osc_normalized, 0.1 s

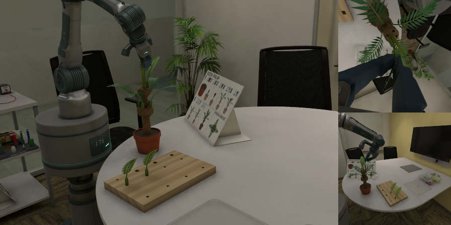R 435 16 398, -19 59 -78, -72 46 52, 2. Base. Camera 1189 -1202 652, -45 84 -31, 89 46 -5

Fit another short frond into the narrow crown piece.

[-0.005, 0.010, -0.007, -0.001, -0.009, 0.000, 1.00, 0.000, 0.000, 0.000]
